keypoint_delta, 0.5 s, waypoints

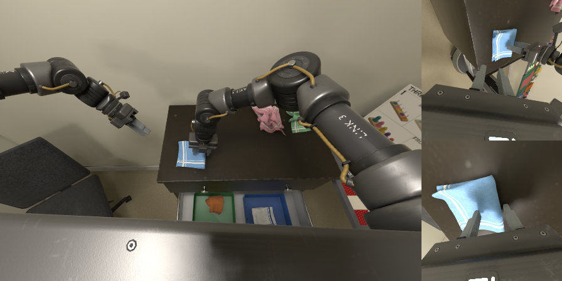R -43 638 349, -12 99 0, 99 12 1, 51. L -262 517 376, 59 79 -18, 75 -61 -24, 26. Base. Camera 1051, 0 84 54, 100 0 0

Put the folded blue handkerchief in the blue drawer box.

R500511500 L500500500 B500500500
